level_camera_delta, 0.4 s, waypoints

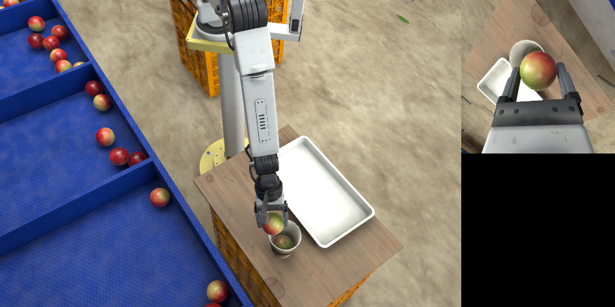R 77 987 415, 11 89 -44, -99 14 3, 57. Camera 1151, -3 84 54, 100 3 0

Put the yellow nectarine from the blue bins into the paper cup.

R542501504487483500498
